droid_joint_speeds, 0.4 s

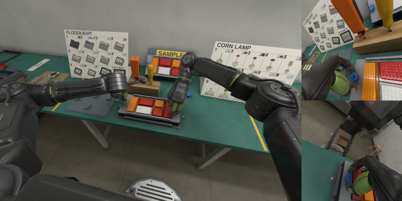R joints 87 9 -94 55 123 -102 -117, 470 -37 60, -1 1 -100, -96 27 1, 28, tips 15 25 125, 24 68 125, 6 68 125, -10 40 66, -21 39 59. L joints 74 52 -81 122 44 -101 100, 465 240 59, 0 0 -100, -81 -58 0, 28, tips 15 -26 124, 23 -68 125, 7 -68 125, -10 -40 66, -21 -39 59. Torso joints 347. Base. Head 12 48. Camera 101 19 509, 65 14 -75, 21 -98 0

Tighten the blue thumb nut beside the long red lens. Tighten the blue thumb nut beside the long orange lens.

[0.00, -0.04, 0.00, -0.04, -0.03, -0.05, -0.09, 0.71, 0.000, 0.000, 0.000, 0.000, 0.000, 0.000, 0.000, 0.000, 0.000, 0.000, 0.000, 0.000, 0.000, 0.000, 0.000, 0.00, 0.00, 0.00, 0.00, 0.00, 0.00, 0.00, 0.71, 0.000, 0.000, 0.000, 0.000, 0.000, 0.000, 0.000, 0.000, 0.000, 0.000, 0.000, 0.000, 0.000, 0.000, 0.000, 0.000, 0.000, 0.000, 0.000, 0.00, 0.00]
